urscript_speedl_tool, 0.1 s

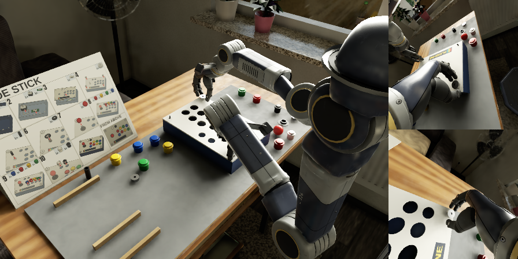R 44 634 1004, 1 100 0, -58 0 82, 30, tips 14 24 124, 23 70 125, 6 69 125, -10 41 58, -22 41 52. L 122 635 704, 0 100 0, -32 0 -95, 30, tips 16 -24 125, 24 -68 125, 6 -69 125, -10 -41 58, -22 -41 53. Base. Camera 715, 1 62 78, 100 -2 0

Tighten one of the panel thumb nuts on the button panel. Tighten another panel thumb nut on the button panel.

speedl(in_tool([0.006, 0.000, 0.002, 0.05, 0.02, -1.74]), a=5) # right
rq_move(169) # right
set_thumb([0.000, 0.000, 0.000]) # right
set_index([0.000, 0.000, 0.000]) # right
set_middle([0.000, -0.001, 0.010]) # right
set_ring([0.000, 0.000, 0.000]) # right
set_little([0.000, 0.000, 0.000]) # right
speedl(in_tool([0.001, -0.008, -0.001, 0.02, 0.02, -1.74]), a=5) # left
rq_move(170) # left
set_thumb([0.000, 0.000, 0.000]) # left
set_index([0.000, 0.000, 0.000]) # left
set_middle([0.000, 0.000, 0.000]) # left
set_ring([0.001, 0.010, 0.045]) # left
set_little([0.008, 0.009, 0.034]) # left
set_base([0.000, 0.000, 0.00])
